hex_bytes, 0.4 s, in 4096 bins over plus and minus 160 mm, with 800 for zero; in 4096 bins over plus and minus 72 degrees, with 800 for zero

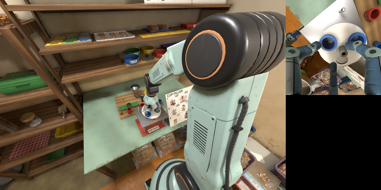R 48 538 412, -2 100 1, 63 0 78, 61, tips 0 -39 146, 33 19 146, -33 19 146. Base. Head -24 44. Camera 1576, 0 70 72, 100 0 0

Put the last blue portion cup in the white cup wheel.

97DBC77217AD85289491F800800800800800800800800800800800800800800
